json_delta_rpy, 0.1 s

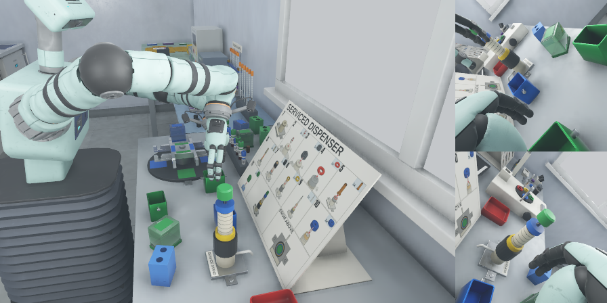R 487 -354 169, 0 0 -100, -35 -94 0, 74, tips 12 -4 104, 18 82 105, 3 82 105. L 494 -193 79, 0 0 -100, -3 100 0, 73, tips 13 3 105, 18 -82 105, 4 -82 105. Base. Camera 384 -1005 544, 17 88 -45, 98 -19 -1

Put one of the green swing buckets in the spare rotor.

{"right": {"position": {"x": 1.2, "y": -3.2, "z": -9.4}, "rotation": {"roll": -0.2, "pitch": 0.0, "yaw": -8.0}}}
